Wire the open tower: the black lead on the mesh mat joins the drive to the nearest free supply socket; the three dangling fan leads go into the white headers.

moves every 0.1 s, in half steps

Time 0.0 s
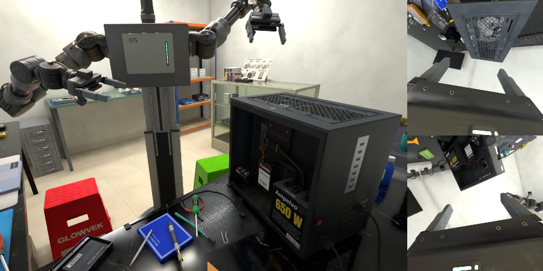C521 R429524424596525489516482597110e313535456 L559487461502570428599506508110e560428574

hold
R500494500 L500494500
R500480500e500482500 L500480500e500482500
R500464500e500464500 L500464500e500464500
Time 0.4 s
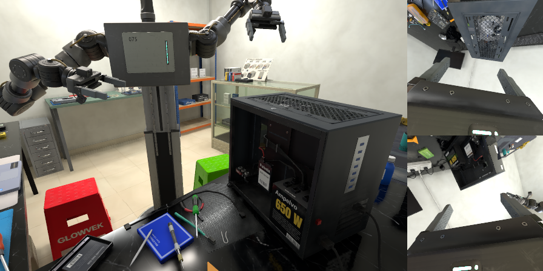C521 R429522424596525489516482597110e313534455 L559485461501570428599506508110e560427574

R500454500e500454500 L500454500e500454500
R500458502e500456500 L500458502e500456500
R500468502e500466504 L500468500e502464500
R500484500e500482504 L500484500e504482498
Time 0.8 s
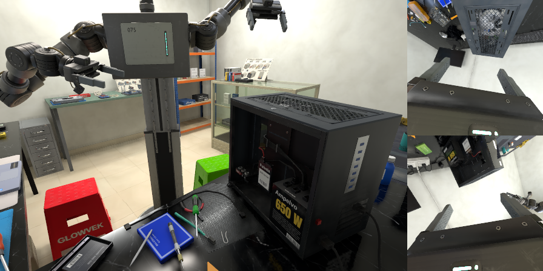C521 R429513424596525489516482597110e313525456 L559476461502570428599506508110e560418574

hold
hold
R500500500
hold
hold
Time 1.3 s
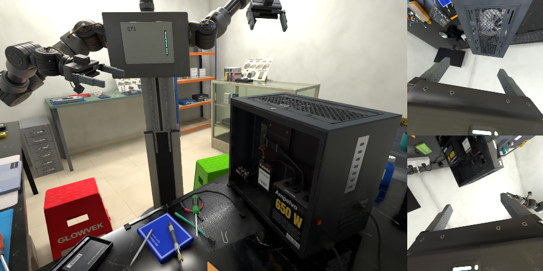C521 R429513424596525489516482597110e313525456 L559476461502570428599506508110e560417574

B503500496
L500500500 B510500484
B521499468
L499502488 B531499453
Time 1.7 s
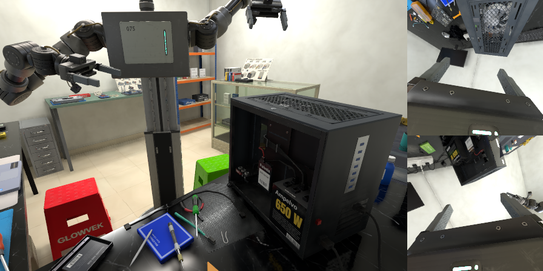C521 R426512423596525486519483597110e310525458 L557475456499569428600506505110e562417563

R495504486 B538498442
L495502484 B544497433
R494502496 B545497431
B545497433
